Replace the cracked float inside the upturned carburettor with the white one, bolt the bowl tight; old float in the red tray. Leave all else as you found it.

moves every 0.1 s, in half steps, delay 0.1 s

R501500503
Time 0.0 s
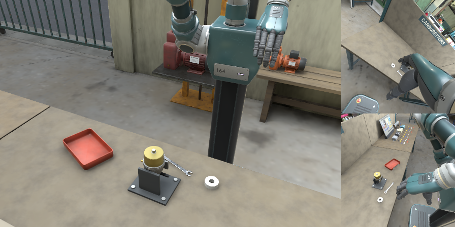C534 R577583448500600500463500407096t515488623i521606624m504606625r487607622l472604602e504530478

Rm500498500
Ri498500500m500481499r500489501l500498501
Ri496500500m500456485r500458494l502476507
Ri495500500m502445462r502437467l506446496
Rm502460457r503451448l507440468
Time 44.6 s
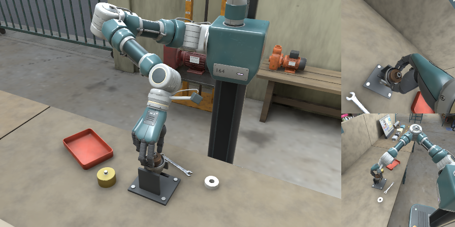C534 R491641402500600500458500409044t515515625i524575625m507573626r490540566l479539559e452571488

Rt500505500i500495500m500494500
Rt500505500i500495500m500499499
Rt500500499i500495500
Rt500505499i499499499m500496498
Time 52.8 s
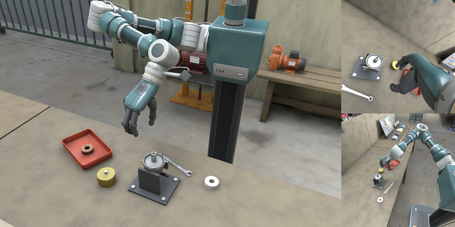C534 R488630420499600500431500427053t515513624i524580625m506581625r490540566l478539560e449569495

R617512461501490498500
R616520463500490500500
R614528462498490499500
R609540465498490499500
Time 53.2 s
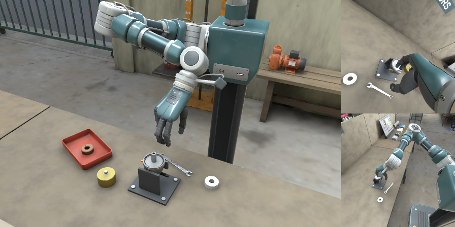C534 R510633412499600500436500423053t515513624i524580625m506581625r490540566l478539560e462568475

R602554467501490498500
R589570471500492500500
R570586476498494499500
R547586485498496499500
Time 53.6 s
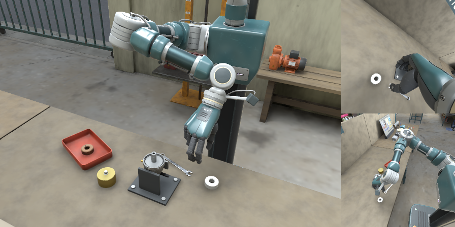C534 R530645405499600501441500419053t515513624i524580625m506581625r490540566l478539560e475575461

R525572493
R509546499
R504520501
hold
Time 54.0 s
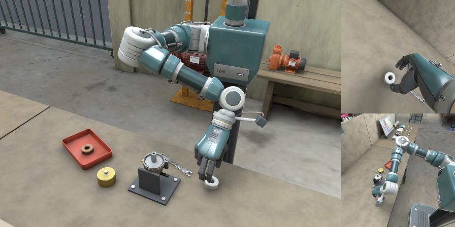C534 R534658403500600500442500418053t515513624i524580625m506581625r490540566l478539560e478581457

hold
hold
R500518500t500499500i500502500m500501500
R501538498
R503548499
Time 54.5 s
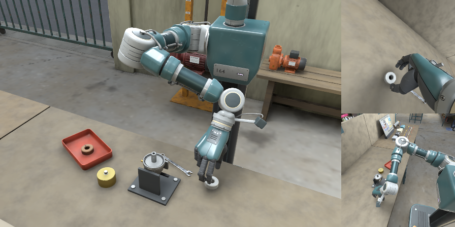C534 R534660403500600500442500418054t515513624i524581625m506581625r490540566l478539560e478583456

R503540499
R504526501
hold
hold
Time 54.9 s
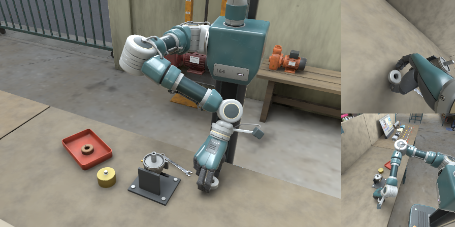C534 R534667403500600500442500418055t515512624i524582625m506582625r490540566l478539560e479587455

R501498503
hold
Rt500505500i500495500m500495500
hold
Rt500505500i500495500m500495500
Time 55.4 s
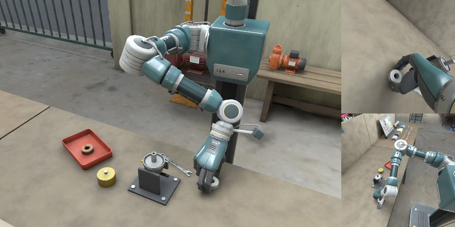C534 R534667403500600500442500418048t515515624i524578625m506578625r490540566l478539560e479586455

Rt500504500i500495500m500495500
Rt500504500i500495500m500495500
Rt500504500i500495500m500495500
Rt500504500i500495500m500495500
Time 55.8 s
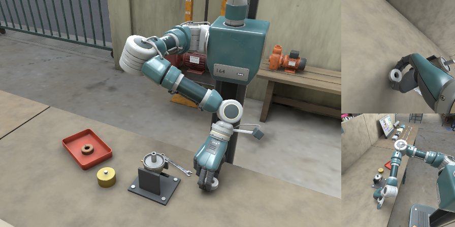C534 R534667403500600500442500418038t515519625i524573625m506572625r490540566l478539560e479586455

Rt500499500i500500499m500498500
Rt500505499i500498499r500500499
Rt501510498i499497499m500498499r500500497l501501498
Rt501512498i499495500m500497499
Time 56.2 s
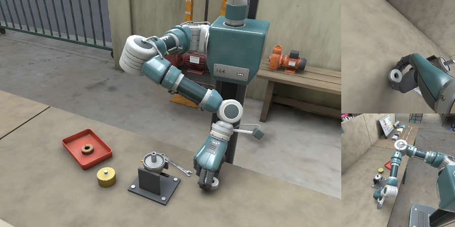C534 R534667403500600500442500418037t515520624i524572625m506571625r490540565l479539559e479586455

Rm500495498r500500497l501501497
R502488501i500494499r500500497
R502468501r500500497l500500498
R497438501r500500497l500500498
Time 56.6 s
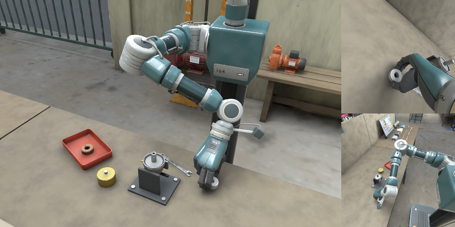C534 R534665403500600500442500418036t515521624i524571625m506571625r490540561l479540556e479585456

R491410501500498500500
R477394501500496500500i499495499r500501497l500501498e472436535
R460392500500494500500e462436547
R442404499500492500500r500501498l500501498
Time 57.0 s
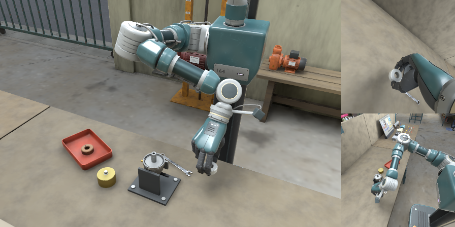C534 R529645403500600500444500417036t515521624i524571625m506571625r490541558l479541553e474573462

R423418499500490500500
R409436497500488500500r499501498l500501498
R398452498499488502500
R394470496501488503500
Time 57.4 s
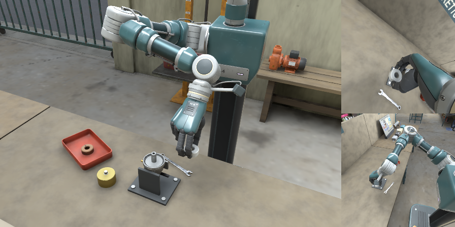C534 R511632402500600500451500413036t515521624i524572625m506571625r490542556l478542551e461569477

R392482498500486500500
R406496498500488500500
R433510500500492500500
R465514499
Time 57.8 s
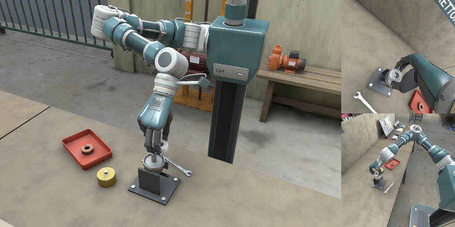C534 R492630402500600500458500409036t515521624i524572625m506571625r490542556l478542551e451573489

R488508498499498502500
hold
hold
hold
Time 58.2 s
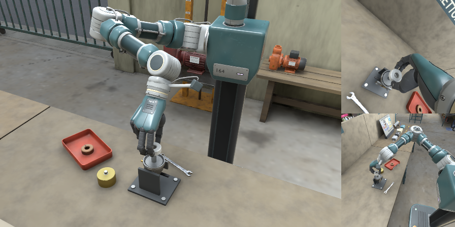C534 R490632402500600500459500409036t515521624i524572625m506571625r490542556l478542551e450573490

hold
R503502503
R503504503
R503506503
R503506503
R504508501
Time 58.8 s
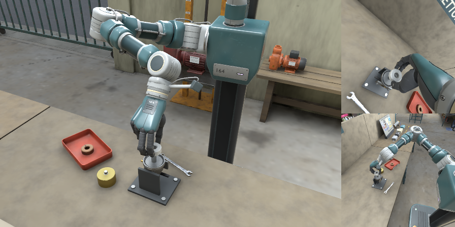C534 R491633402500600500459500409036t515521624i524572625m506571625r490542556l478542551e450574490

R502508501
R502508501
R502508501
R504510501
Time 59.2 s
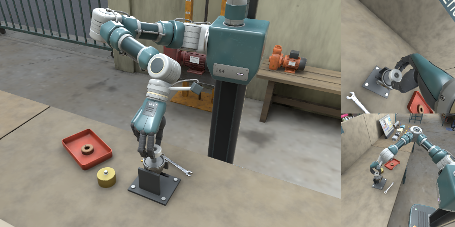C534 R491634402500600500459500409036t515521624i524572625m506571625r490542556l478542551e450575490

R504510501
R504510501
R502508501
R501510503
